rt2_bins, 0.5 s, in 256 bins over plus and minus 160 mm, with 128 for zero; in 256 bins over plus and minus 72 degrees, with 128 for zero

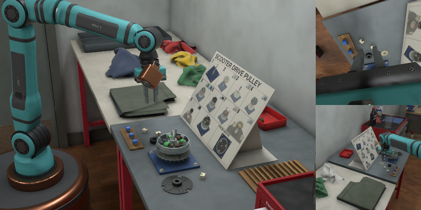R 653 -146 125, 5 -13 -99, 90 44 -1, 24. Base. Camera 942 -1606 786, -16 89 -42, 98 17 -1

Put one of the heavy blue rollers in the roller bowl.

0 92 67 88 139 132 131 200 128 128 128
